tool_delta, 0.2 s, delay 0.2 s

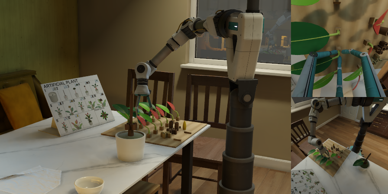R -18 649 2266, -2 96 -27, 51 -23 -83, 16, tips 0 -14 200, 13 7 200, -12 7 199. Base. Camera 698, 0 22 98, 100 -1 0

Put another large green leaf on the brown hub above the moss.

R499499501500500500491t500506500i495497500m504498500 B500500500
